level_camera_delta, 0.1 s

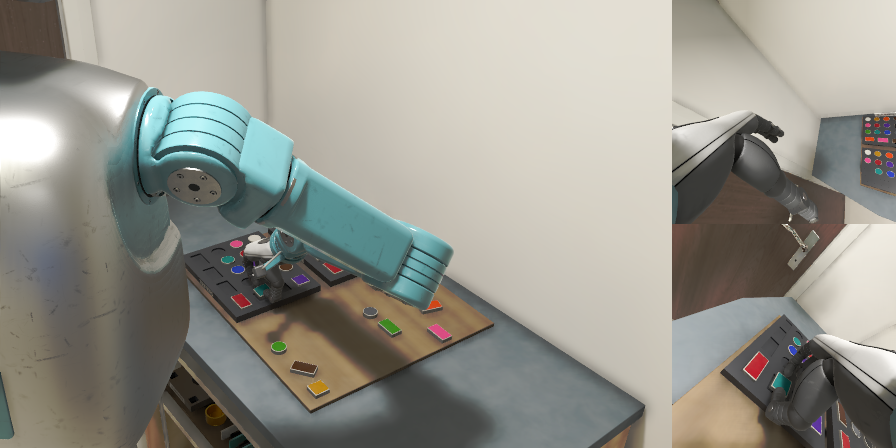R -109 802 1108, -2 100 7, -59 -6 81, 12, tips 18 28 107, 17 64 108, 7 45 63. L -315 231 1178, 0 100 0, -10 0 -99, 96, tips 15 12 123, 21 -106 124, 4 -106 125. Base. Camera 830, 1 51 86, 100 -3 0

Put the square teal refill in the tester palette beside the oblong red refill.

R500502499500500500488t500506498i501493497m500500500 L500500500 B500500500
